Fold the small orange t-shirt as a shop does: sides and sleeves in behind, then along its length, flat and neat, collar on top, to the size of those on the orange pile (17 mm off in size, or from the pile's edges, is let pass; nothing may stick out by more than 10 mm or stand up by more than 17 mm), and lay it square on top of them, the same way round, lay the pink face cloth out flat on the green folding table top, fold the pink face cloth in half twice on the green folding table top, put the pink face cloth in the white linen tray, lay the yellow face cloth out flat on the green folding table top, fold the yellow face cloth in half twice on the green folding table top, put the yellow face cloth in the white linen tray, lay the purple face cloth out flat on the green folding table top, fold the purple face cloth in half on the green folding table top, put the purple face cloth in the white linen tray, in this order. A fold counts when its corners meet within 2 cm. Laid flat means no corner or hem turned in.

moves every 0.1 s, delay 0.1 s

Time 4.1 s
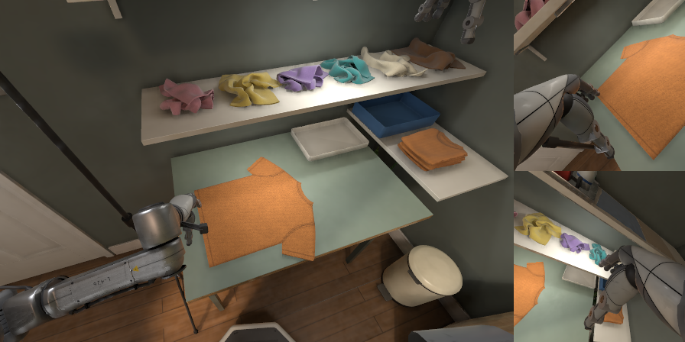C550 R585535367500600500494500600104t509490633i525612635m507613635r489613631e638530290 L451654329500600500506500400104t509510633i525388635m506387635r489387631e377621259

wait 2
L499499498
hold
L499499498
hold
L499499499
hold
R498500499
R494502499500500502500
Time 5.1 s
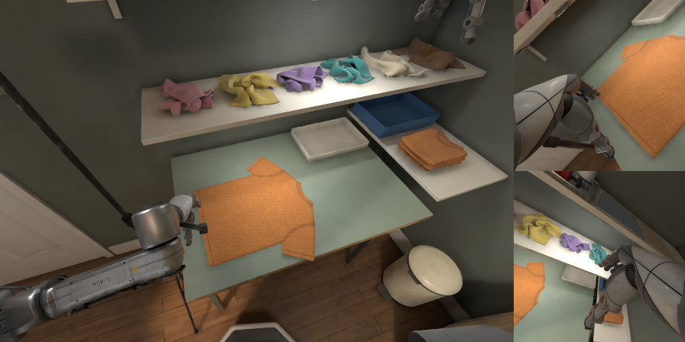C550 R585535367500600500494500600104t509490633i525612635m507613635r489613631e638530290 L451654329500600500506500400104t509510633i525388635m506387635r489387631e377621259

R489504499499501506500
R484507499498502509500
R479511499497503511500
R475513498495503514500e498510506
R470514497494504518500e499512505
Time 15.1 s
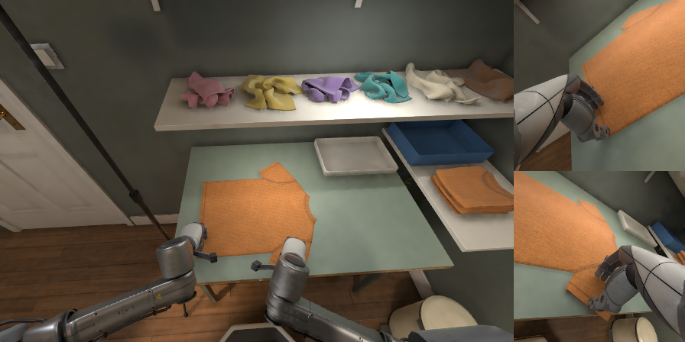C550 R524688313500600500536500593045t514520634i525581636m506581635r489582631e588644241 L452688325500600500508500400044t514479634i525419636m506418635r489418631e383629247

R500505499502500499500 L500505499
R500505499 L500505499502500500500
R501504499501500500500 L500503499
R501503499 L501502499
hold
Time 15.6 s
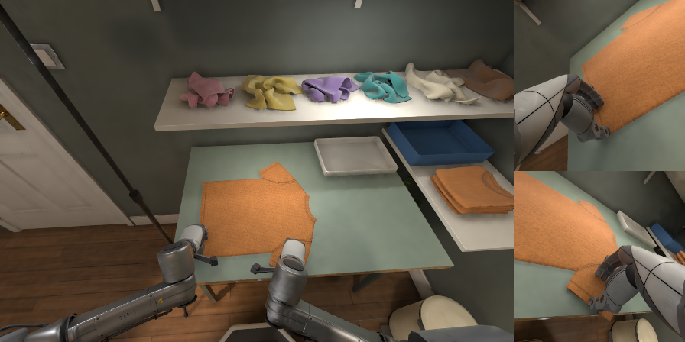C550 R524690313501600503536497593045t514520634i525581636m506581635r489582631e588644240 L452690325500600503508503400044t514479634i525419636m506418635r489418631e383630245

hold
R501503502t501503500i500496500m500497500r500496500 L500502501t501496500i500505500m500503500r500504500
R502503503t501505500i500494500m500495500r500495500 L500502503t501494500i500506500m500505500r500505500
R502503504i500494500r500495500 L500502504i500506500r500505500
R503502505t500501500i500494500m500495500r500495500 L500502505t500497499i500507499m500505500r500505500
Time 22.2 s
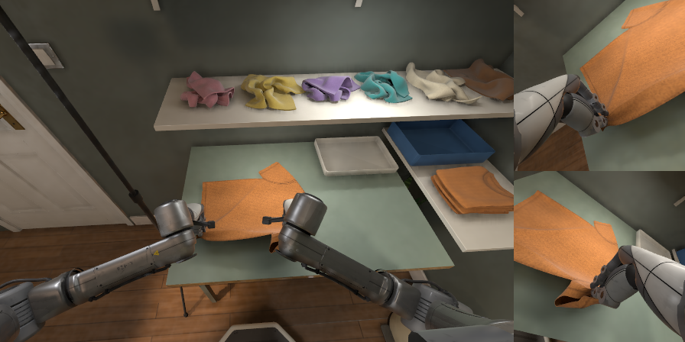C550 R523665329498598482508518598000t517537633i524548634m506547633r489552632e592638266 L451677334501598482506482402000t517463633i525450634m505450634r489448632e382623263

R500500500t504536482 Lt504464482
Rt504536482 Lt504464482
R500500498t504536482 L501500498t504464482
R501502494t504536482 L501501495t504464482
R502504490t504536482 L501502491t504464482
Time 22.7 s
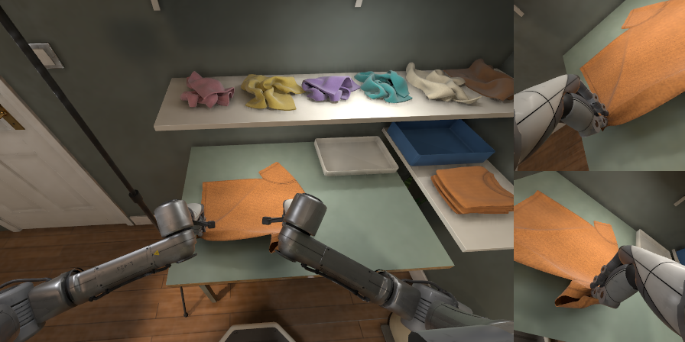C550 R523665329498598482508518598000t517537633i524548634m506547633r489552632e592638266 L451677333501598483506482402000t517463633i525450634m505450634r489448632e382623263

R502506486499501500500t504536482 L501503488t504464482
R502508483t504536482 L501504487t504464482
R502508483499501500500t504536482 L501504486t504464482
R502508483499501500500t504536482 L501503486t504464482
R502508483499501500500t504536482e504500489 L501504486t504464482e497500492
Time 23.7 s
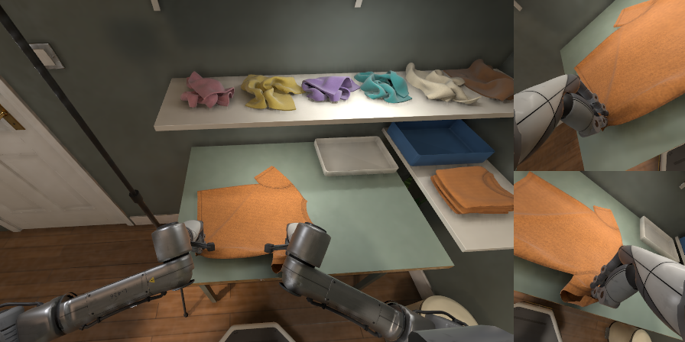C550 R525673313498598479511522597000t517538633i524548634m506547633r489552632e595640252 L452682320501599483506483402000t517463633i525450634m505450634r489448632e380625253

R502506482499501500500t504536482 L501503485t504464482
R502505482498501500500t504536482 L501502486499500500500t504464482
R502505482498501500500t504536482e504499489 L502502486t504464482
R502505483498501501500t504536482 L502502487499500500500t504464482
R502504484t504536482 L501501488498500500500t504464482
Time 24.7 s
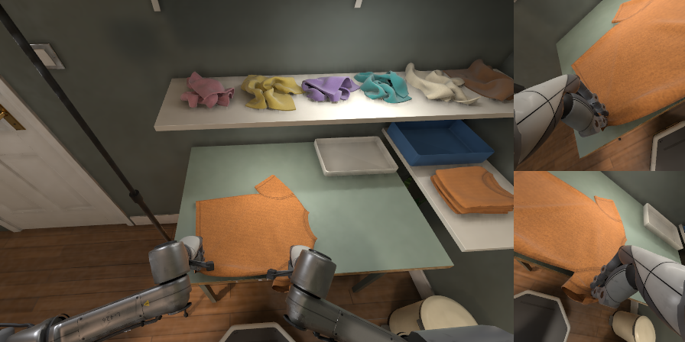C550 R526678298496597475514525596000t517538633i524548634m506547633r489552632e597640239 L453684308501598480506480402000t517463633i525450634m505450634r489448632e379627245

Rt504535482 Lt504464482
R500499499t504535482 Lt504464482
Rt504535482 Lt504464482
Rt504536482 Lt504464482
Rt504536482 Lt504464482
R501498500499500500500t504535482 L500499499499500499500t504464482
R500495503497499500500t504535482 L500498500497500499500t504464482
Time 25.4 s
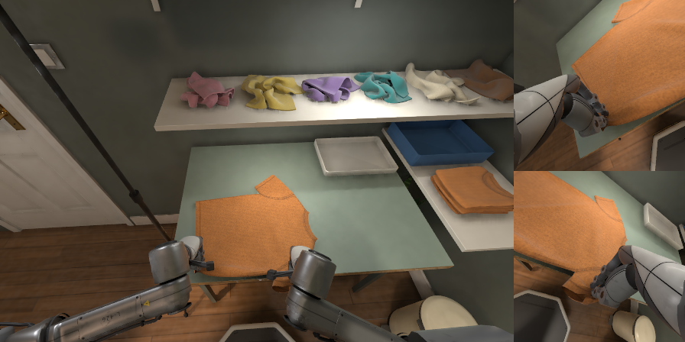C550 R526678298496597474514526596000t517538633i524548634m506547633r489552632e597640239 L452684308501598479506479402000t517463633i525450634m505450634r489448632e379626246

R499491507495497501500t504535482 L500496501494499500500t504464482
R498487511493495501500t504535482 L500494502491499500500t504464482
R497484514492494501500t504535482 L500493504489499499500t504464482
R497484515491494501500t504535482 L499494504488498499500t504464482
R497487516490494500500t504535482 L499494504489498499500t504464482
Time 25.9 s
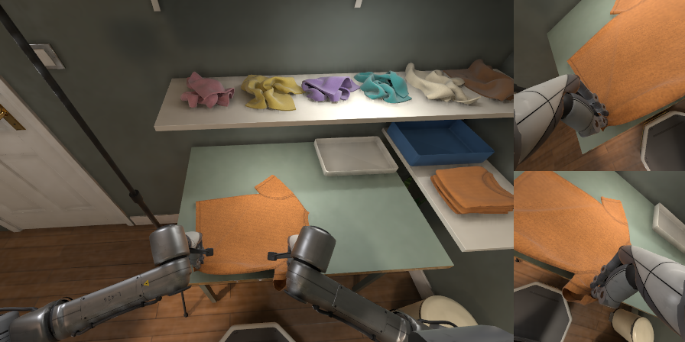C550 R525672303497593463506537593000t517538633i524548634m506547633r489552632e595641248 L452682309503593465507465407000t517463633i525450634m505450634r489448632e379625251

R497491516490495500500t504535483 L499495504489499499500t504464482
R496493516491495500500t504535483e493496532 L499496505488499499500t504464482
R496495518491494500500t504535483e499491538 L499497505488499499500t504464482
R497496519490494500500t504535483e502487541 L499497507489499499500t504464482
R497497519489494500500t504535483e502484542 L499498508488499499500t504464482
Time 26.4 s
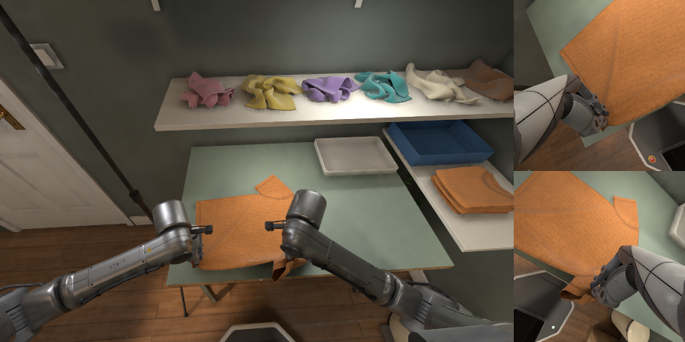C550 R523668312503584446497554584000t517539633i525549634m506547633r489552632e591639265 L452679311506583445509445417000t517462633i525450634m505450634r489448632e381623260

R496498520490494500500t504534483e501482541 L499498508488499499500t504464482
R496498520490495499500t504534483e500481540 L498498508489499499500t504464482
R497498519490495499500t504534483e499479539 L499499508489499499500t504464482
R497499519491495499500t504534483e498478537 L499499508490499499500t504464482
R497501519491495499500t504534483e496478535 L499500507491499499500t504464482
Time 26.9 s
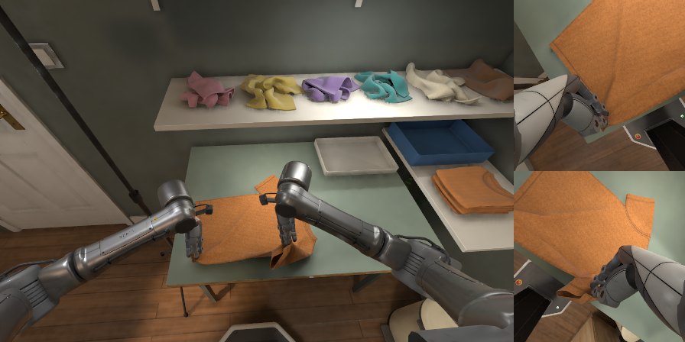C550 R521667322511571431489570571000t517539633i525549634m506548634r489552632e591629287 L451679315509569428509428431000t517462633i525450634m505450634r489448632e384622270

R496503518491495499500t504534483e493478533 L499501506491500499500t504464482
R496505518492495499500t504534483e491478531 L499502508491500499500t504464482
R496507519492496498500t504534483e488478530 L498503508491500499500t504464482
R497509517492496498500t504534483e486479528 L499504507492500499500t504464482
R497510516494496499500t504534483e485481525 L500504506493500499500t504464482e507494516
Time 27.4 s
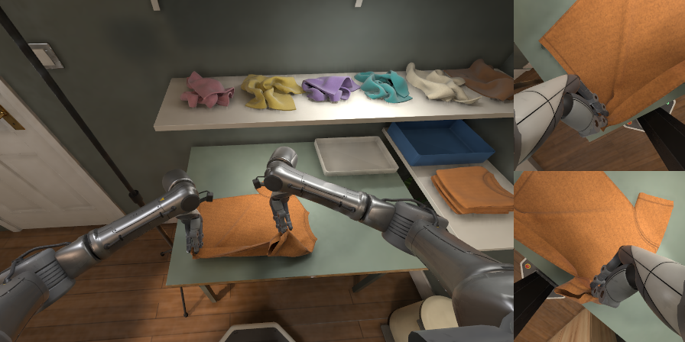C550 R519670332520557421486582556000t517539633i525549634m506548634r489552632e587617305 L450680319511555417507416446000t517462633i525450634m505451634r489448632e389620277

R498509514495496499500t504534483e485484520 L499503505494500499500t504464482e504491516
R499507510496497499500t504534483e486490514 L499502504496500499500t504464482e503492514
R499505506498498499500t504534483 L500501502498500500500t504464482e502493511
R500502502t504534483 L500500500499500500500t504464482
Rt504534483 Lt504464482
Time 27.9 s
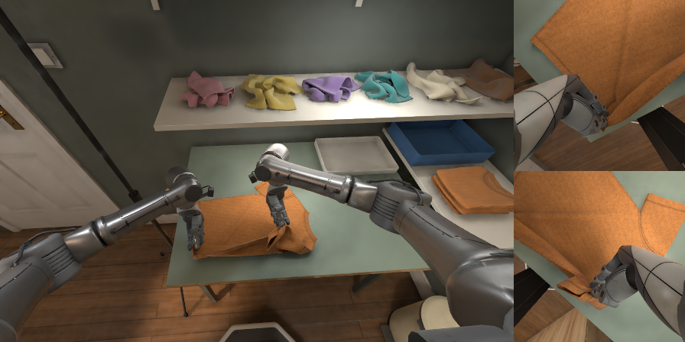C550 R519674337526549417485587547000t517539633i525550634m506548634r489552632e579610314 L450681321512547413506412453000t517462633i525450634m505451634r489448632e391617284

Rt504534483 Lt504464482
Rt504534483 Lt504464482
Rt504534483 Lt504464482
Rt504534483 Lt504464482
Rt504534483 Lt504464482
R500501501499500500500t504534483 L500500500499500500500t504464482
R500503503497499500500t504534483 L500501502498500500500t504464482
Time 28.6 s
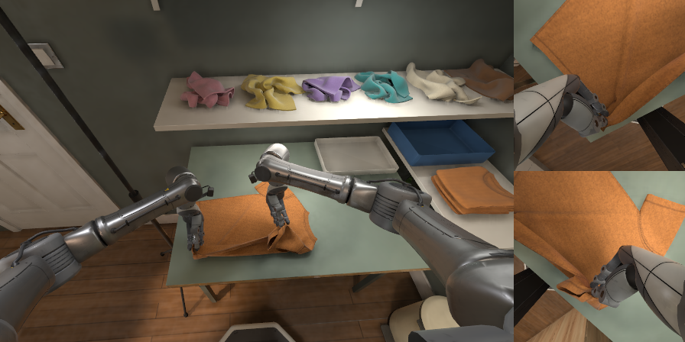C550 R519674338526550417485587548000t517539633i525550634m506548634r489552632e579610314 L450681321512547412506412454000t517462633i525450634m505451634r489448632e391617284

R499505506495498499500t504534483 L500502505497500500500t504464482
R498508509495497498500t504534483 L499504507495500500500t504464482
R498509510495497497500t504534483 L499505507495500499500t504464482
R498509509495498498500t504534483 L500505506496500499500t504464482
R499510507495498498500t504534483 L500504506497500500500t504464482
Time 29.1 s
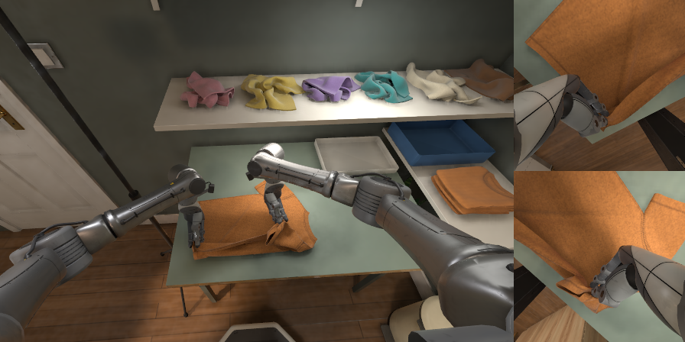C550 R518677342531542414486591539000t517539632i525550634m506548634r489552632e569608317 L450683324512540409505408460000t517462633i525450634m505451634r489448632e395617288

R499510506496498498500t504534483 L500504506497500500500t504464482
R499510506497498499500t504534483 L499505505498500500500t504464482
R498510506497499499500t504534483 L500506505499500500500t504464482
R499509504498499499500t504533483 L500505504499500500500t504464482
R500506502499499499500t504533483 L500503503t504464482
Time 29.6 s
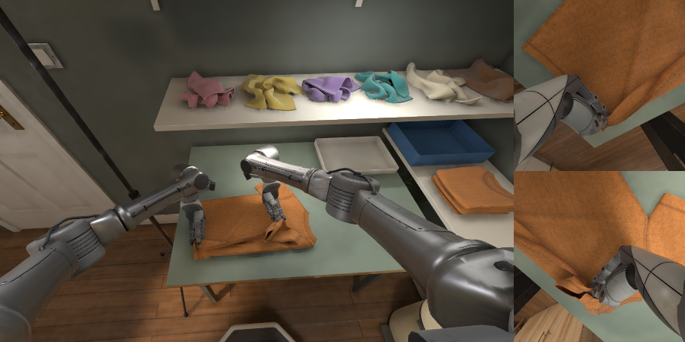C550 R517683346534532412488595530000t517540632i525550634m506548634r489552632e553607319 L449686327513535407504406465000t517462633i525450634m505451634r489448632e400616292

R500502501t504533483 Lt504464482
R500500499t504533483 L500500500t504464482
Rt504533483 Lt504464482
Rt504533483 Lt504464482
Rt504533483 Lt504464482
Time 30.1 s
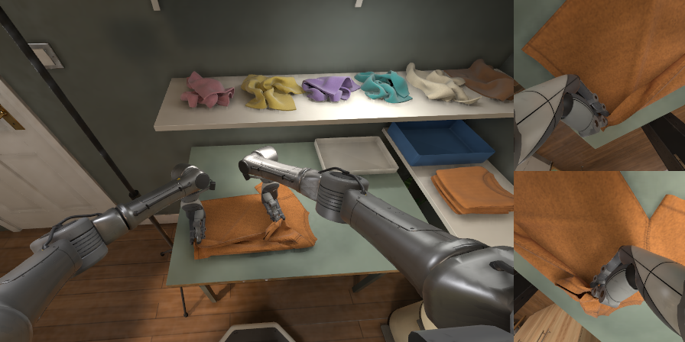C550 R517685347535531412489595529000t517540632i525550634m506548634r489552632e547606319 L449687328513535407505406466000t517462633i525450634m505451634r489448632e401616293

Rt504533483 Lt504464482
Rt504533483 Lt504464482
R502498498t504533483 Lt504464482
Rt504533483 Lt504464482
Rt504533483 Lt504464482
R500499498t504533483 Lt504464482
Rt504533483 Lt504464482
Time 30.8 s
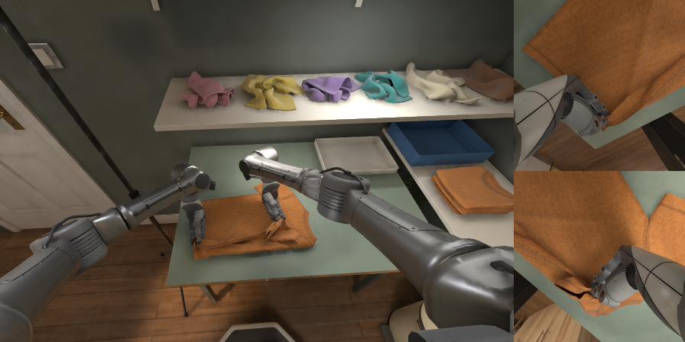C550 R517685347535531412489595529000t517540632i525550634m506548634r489552632e548606319 L449687328513535407505406466000t517462633i525450634m505451634r489448632e401616293

Rt504533484 Lt504464483
R501498499t503527488i495486493m500496497r500503500 L500499500t503470487i495514492m501505496r500497500
R501497499t500510497i499505500m501509500r500512501 Lt500488497i499495501m501492500r500488501
Rt499494501i501519502m501519502r500515500 L501498501t499504501i500484501m501485501r500485500
R501497499t498489502i500519501m500516501 L502498501t499508501i500482501m500479501r500489499
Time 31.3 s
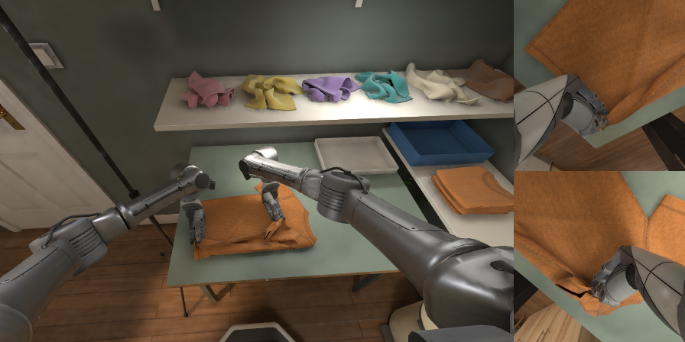C550 R517685347535531412489595529000t517542632i525555635m506554634r489559632e548606319 L449686329513535407505406465000t517461633i525445635m506448634r489441632e401616293

Rt498486502i499516499m500517501r500509499 L500499501t498511501i500483499m500478501r500491499
R501499501t499494501i499506499m500517501 L500500502t499507501i500493500m501476503
R500499502i500501500m500517502 L500501503t500502500i500499500m501477503
Rm500517503 L500501503t500499500m501475503
R500501502m500515502 Lm501475504
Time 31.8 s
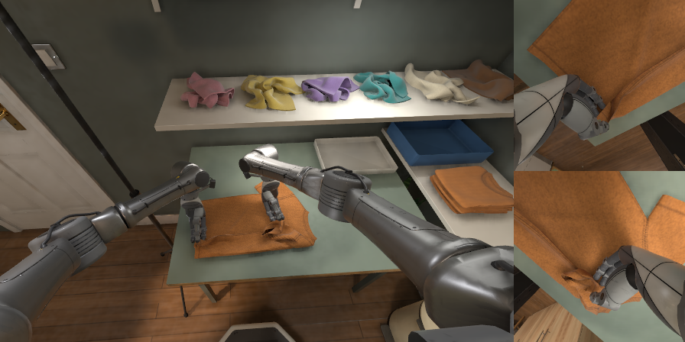C550 R517683349535532412489595530023t515530634i525572635m506567633r489571631e548606321 L449685330512536407505407465020t515470634i525429635m506439632r489429631e401616295

Ri500499500m500515502 Lm501475504
Rm500514502 L499504503m501475504
Lm501474503
Rm500513502 Lm501474503
Rm500513502 Lm502474503
Lm502473503
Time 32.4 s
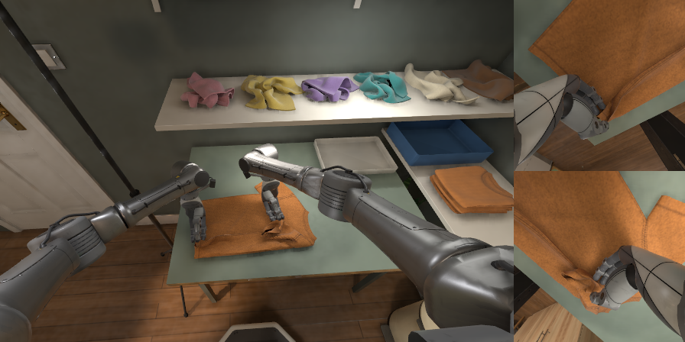C550 R517683349535532412489595530024t515530634i525571635m506571635r489571631e548606322 L449684330513536408506407464022t515469634i525429635m506432635r489429631e400616296

Rt500499500i500502500m500514502r500502500 Lt500501500i500499500m502472502r500499500
R500502502501500501500t499496500i500505500m500518501r500505500 L499503505501501499500t499504500i500496500m501469500r500496500
R500500501504500502500t499495500i500505500m500520500r500506500 L499501506504501500500m501470500r500496500
R501498501508500504500i500504500m500519500 L499499506508500500500
R501496501511501505500m500516500 L499497506511500500500m501476500
R500495500512501505500 L499495504512500501500
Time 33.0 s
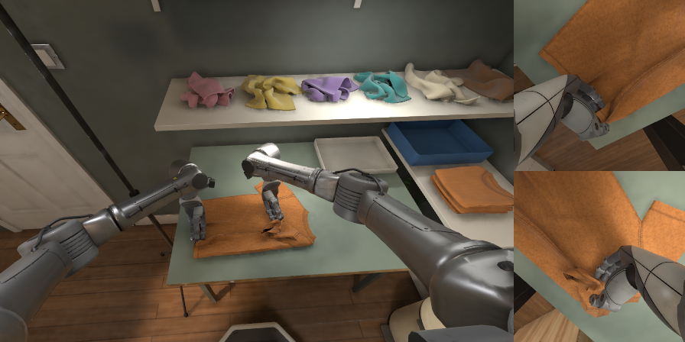C550 R517683349534540415485592537036t514526634i525576635m506579635r489577631e557607321 L449683331512544411506410456033t515473634i525426635m507422635r489425631e397615293

R500494498512501505500m500509500 L500494501513500501500m500484501
R500493497513502505500m500504500 L500493498513501501500m500490501
R501492496513502505500m500499500e529501493 L500493496514501502500m500497501
R501492495512502505500m500490500 L501493495514500502500m500505501
R501493494512502505500m500488500 L502493494514501501500m499516500
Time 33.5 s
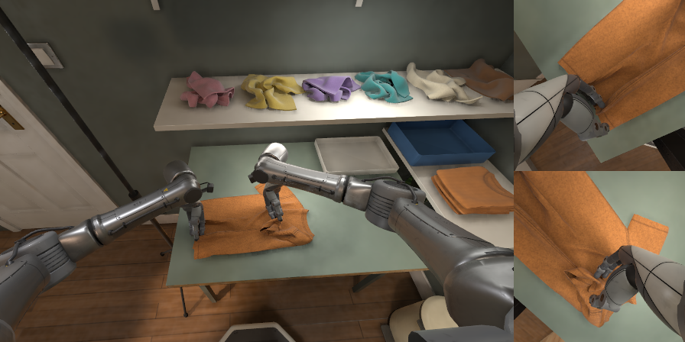C550 R517680348527565429478576561041t514525634i525577635m506589635r489577631e577609315 L449681331509568427509426433041t515474634i525425635m507406636r489425631e389615284

R501493493513502505500m500490500 L501494494514501501500m499516499
R501493492513502505500 L501495493514501501500m499512499
R501494492512502505500 L501496492514501502500
R501495492512502504500 L501497492514501502500m500502500
R501497492512503504500 L501497493513501501500
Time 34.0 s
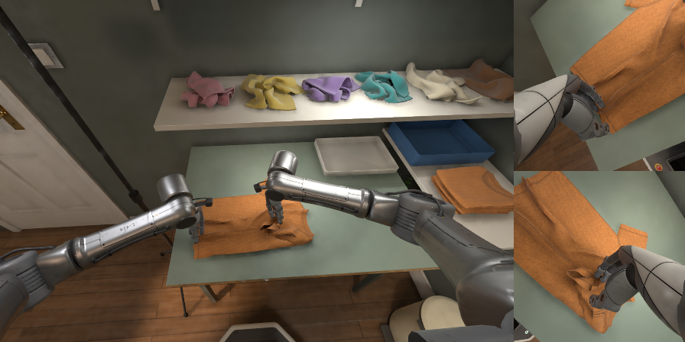C550 R517677345518582446475557578036t514525634i525577635m506577635r489577631e590612308 L449678329505585448509448415032t515474634i525425635m506424636r489425631e382617275

R501498492513503504500 L501498493513501501500
R501499492513502504500 L501499494513501501500e493502485
R501500491513502504500 L501499494513502501500
R501500491513503503500 L501500494513501501500
R501500491513503503500 L501501493512501501500
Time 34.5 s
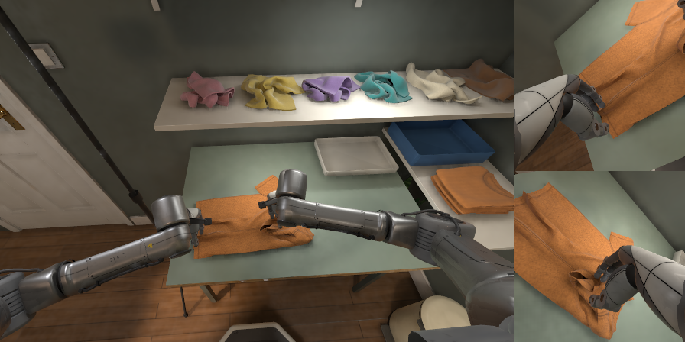C550 R516676343510593465475536590036t514525634i525577635m506576635r489577631e599617298 L449678328503595468508468405032t515474634i525425635m506425636r489425631e378619266

R501501490513502504500 L501501494512501501500
R500501490514502504500 L501501494513501501500
R500501490513502503500 L502501494512501501500
R501502491511502502500e505508483 L501501495510501500500
R501503493509502502500e504506487 L501502496507500500500
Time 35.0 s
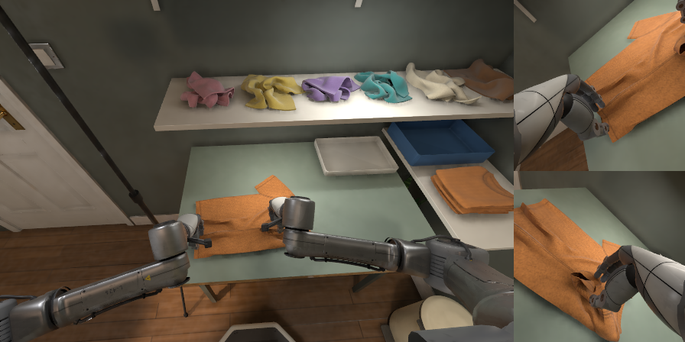C550 R516676339502599489478511597036t514525634i525577635m506576635r489577631e603623286 L450678326500600491506491401032t515473634i525425635m506425636r489425631e377622255

R501503495507501501500 L501502496505500500500
R501501497504500501500 L501501498504500500500
R500500498 L500500499
hold
hold
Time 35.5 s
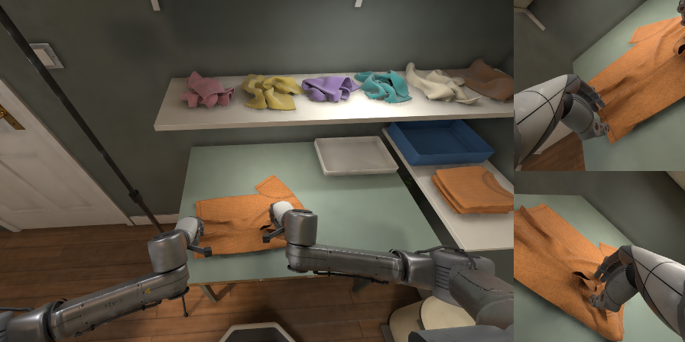C550 R516677338500600500480500598036t514525634i525577635m506576635r489577631e605625281 L450679326500600500506500400032t515473634i525425635m506425636r489425631e377624251

hold
hold
hold
R500500500
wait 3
R500501502500502500500 L500500503
R499503504500504500500 L500502507
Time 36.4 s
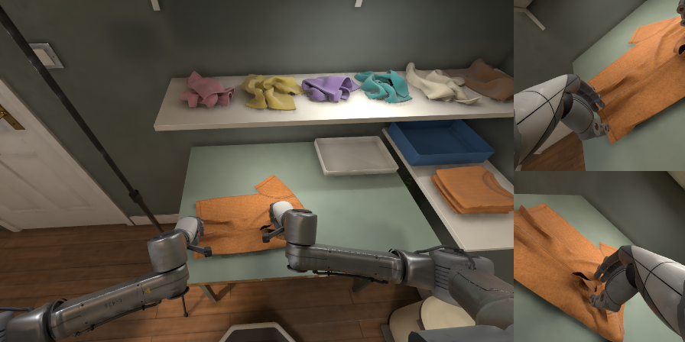C550 R516678338500600500480500598036t514525634i525577635m506576635r489577631e605625281 L450679326500600500506500400032t515473634i525425635m506425636r489425631e377624251

R498506506500504500500 L501504509
R498507506500504500500 L501505510
R499508505 L501506508
R499510502501501500500 L501507504
R500511501 L500510501e502500503
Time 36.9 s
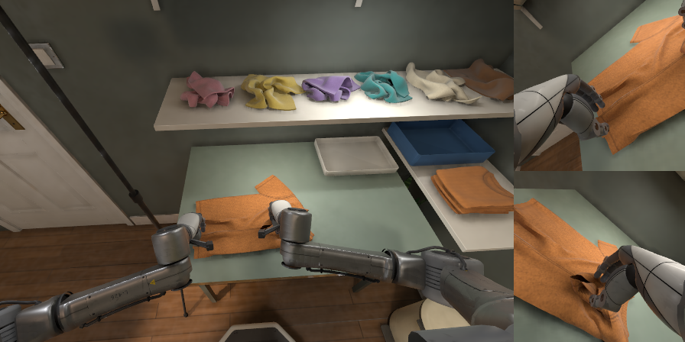C550 R515681341500600499486501599036t514525634i525577635m506576635r489577631e601627281 L450682330500600500506500400032t515473634i525425635m506425636r489425631e379624253

R500511500 L500511500
R500510500 L500510500
R501507499 L500507500500500500500
R501503499
hold
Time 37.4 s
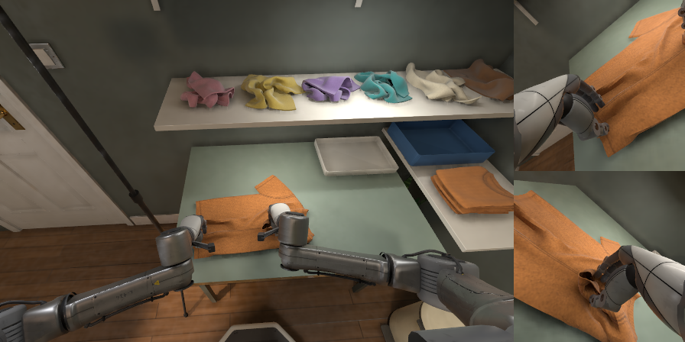C550 R515687342500600500486500599036t514525634i525577635m506576635r489577631e600629280 L450687331500600500506500400032t515473634i525425635m506425636r489425631e380625254

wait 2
Ri500499500m500498500r500499500 Lt500499500i500501500m500502500r500501500
Rt501504500i500495500m500495500r500496500 Lt501496500i500505500m500505500r500504500
R500499500m500495500 L501499500m500505500r500504500
R500498500t501504500i500495500m500495500r500496500 L500499501t501496500i500505500m500506500r500504500
R500498500t501504500i500495500m500495500r500496500 L500499501t501497500i500505500m500506500r500504500
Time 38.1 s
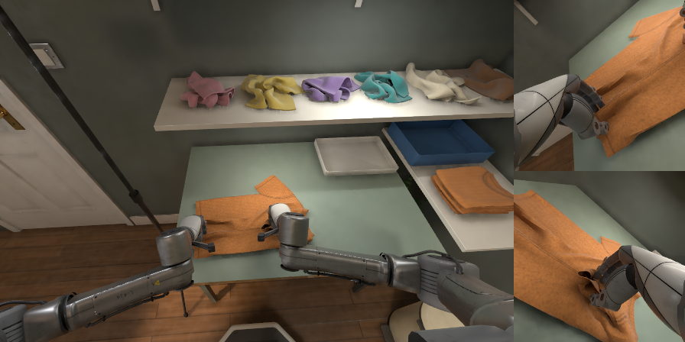C550 R515687342500600500486500599029t515528634i525573635m506572635r489574631e600629280 L450687331500600500506500400025t515470634i525429635m506429636r489428631e380625254

Rt501504500i500495500m500495500r500496500 Lt500497500i500505500m500506500r500504500
Rt501504500i500495500m500495500r500496500 Lt500497501i500505500m500506500r500504500
Rt501504500i500495500m500495500r500496500 Lt501497501i500505500m500506500r500504500
Rt501504500i500495500m500495500r500496500 Lt501495500i500505500m500506500r500504500
Rt501504500i500494500m500495500r500496500 Lt501494500i500506500m500506500r500504500
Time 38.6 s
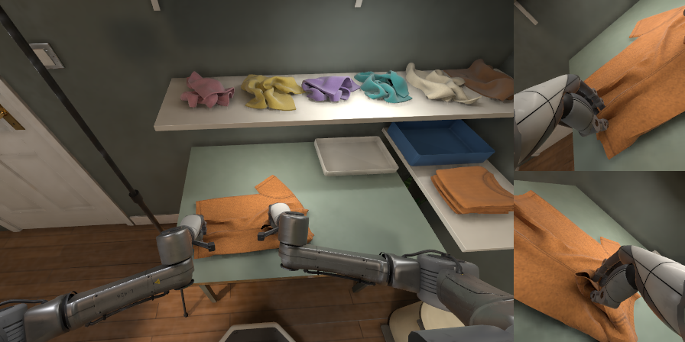C550 R515687342500600500486500599015t516533634i525565636m506565636r489568631e600629280 L450687332500600500506500400012t516466635i525437636m506438636r489434631e380625254

Rt501504500i500494500m500495500r500496500 Lt501494500i500506500m500506500r500505500
Rt501504500i500494500m500495500r500496500 Lt501495500i500506500m500506500r500505500
Rt501504501i500494500m500494500r500495500 Lt501494500i500506499m500505499r500505500
Rt501504500i500494499m500494499r500495500 Lt501494499i500506498r500505500
Rt501505500i499494499m500494500r500495500 Lt501492499r500505500
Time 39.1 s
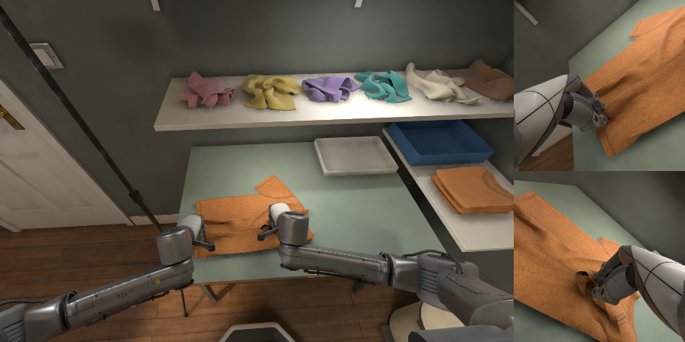C550 R515687342500600500486500599001t517539634i525557636m506556636r489561631e600629280 L450687332500600500506500400000t517460635i526445636m506446636r489442631e380625254

Rt501506500r500495500 Lt501488496i498506498m500505498r500506500
Rr500495500 Lt503473488i495514494m499509495
Rt501511497i499494498m500496498r500495500 Lt506459478i493522489m499514492
Rt503527489i496485494m499491495 Lt506456476i493524488m499515492
R501498499t506541479i493478489m499487492 L500498499t506458476i493525487m500514492
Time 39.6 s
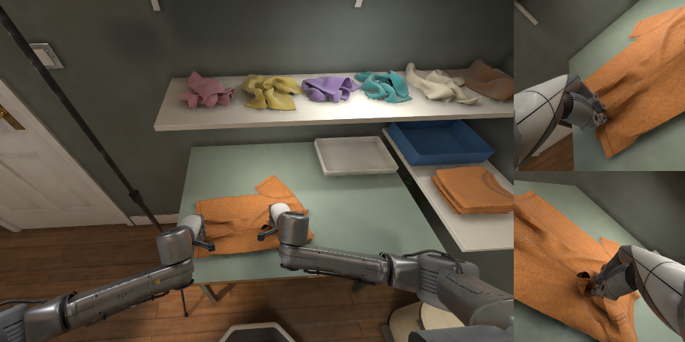C550 R515687342500600500486500599000t517541636i525554636m506553637r489554631e600629280 L450687332500600500506500400000t517458635i525446636m506447636r489449631e380625254

R501493499t506544475i491477487m499486491 L500496498t506459477
R501488498t506542476i491478488 L500493496t506459477
R502483497t506540476m500489493e504495506 L500491494t506459477
R503480495t505540477e505494506 L500490493t506459477
R502480494t505540477i492476487e504495504 L501489493t506459477
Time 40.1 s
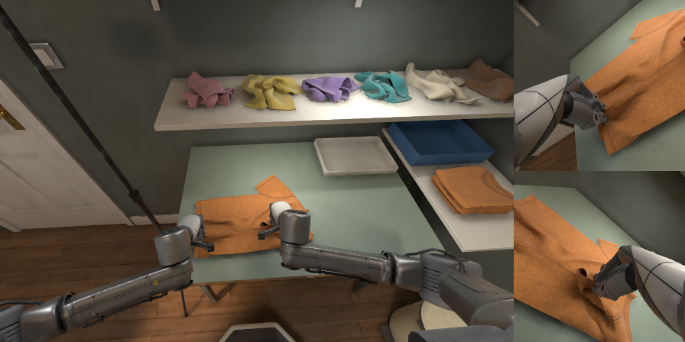C550 R515683342500600500486500599000t518546634i526553635m505550634r489552631e601628281 L450685331500600500506500400000t517456635i526446636m506447636r489449631e379625253

R503482493t505539477 L501490492t506459477
R503484492t505539477 L500492491t506459477
R503485490t505539477i492475487 L500493490t506459477
R502485489500501500500t505539477 L501494490t506459477
R503486488t505539477 L501494490t506459477
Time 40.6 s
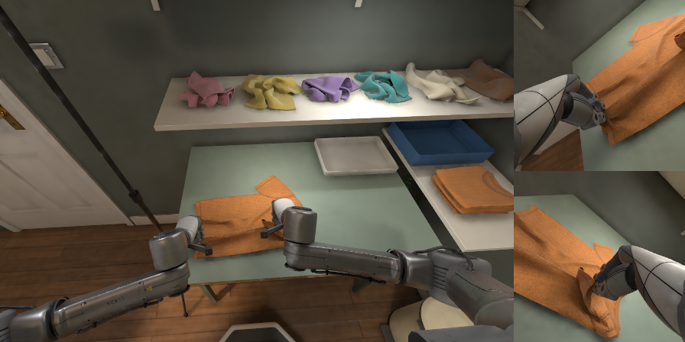C550 R517674338500600500486500599000t518546634i526554636m506550634r489552631e604626281 L450680327500600500506500400000t518455634i526446636m506447636r489449631e378624251

R503487486499501499500t505539477 L500494489t506459477
R503488484499502499500t505539477 L500494488t506459477
R503489482500502500500t505539477e503500496 L500494488t506459477
R503489481t505539477 L500495488t506459477
R504490480500502500500t505539477 L501496487t506459477e497498496
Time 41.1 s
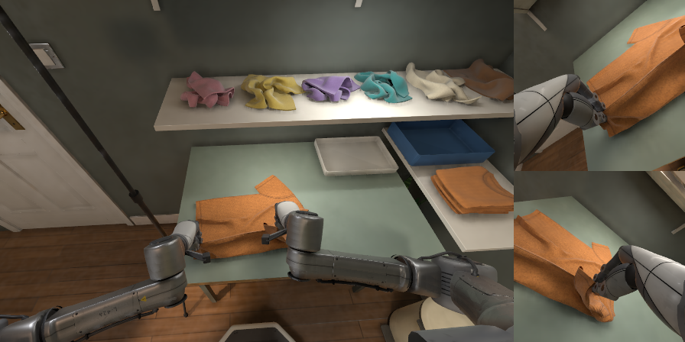C550 R518666330500600500489500599000t518546634i526554636m506550634r489552631e606626278 L450677321500600500506500400000t517456635i526446636m506447636r489449631e376624247

R503492479t505539477 L501497487t506459477
R502493480500502499500t505539477 L501497488t506459477
R502494482500502499500t505539477 L501498489t506459477
R502496485t505539477 L500499491t506459477
R502498489499501500500t505539477 L500499493t506459477
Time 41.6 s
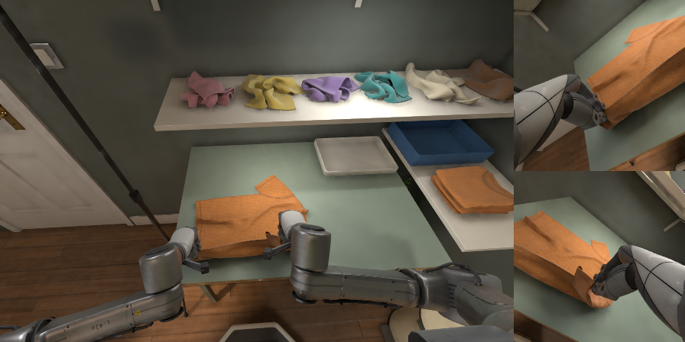C550 R520662320500600501493499600000t518546634i526554636m506550634r489552631e606628273 L450676315500600500506500400000t517456635i526446636m506447636r489449631e375623244

Rt505539477 Lt506459477
Rt505539477 Lt506459477
Rt505539477 Lt506459477
R500499499t505539477 Lt506459477
Rt505539477 Lt506459477
